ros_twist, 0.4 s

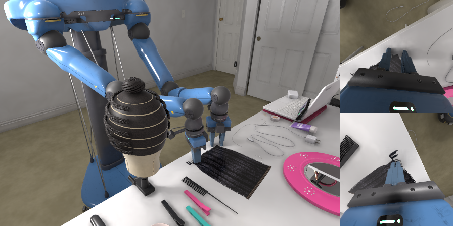R 665 69 754, 4 8 -100, -92 40 0, 2. L 645 214 752, 0 0 -100, 62 78 0, 30. Camera 1114 -410 1297, -70 55 -46, 63 77 -3

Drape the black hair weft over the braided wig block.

right_twist: {linear: {x: 0.000, y: 0.000, z: 0.000}, angular: {x: 0.00, y: 0.00, z: 0.00}}
right_gripper: {position: 0.003}
left_twist: {linear: {x: 0.000, y: 0.000, z: -0.003}, angular: {x: 0.00, y: 0.00, z: 0.01}}
left_gripper: {position: 0.021}
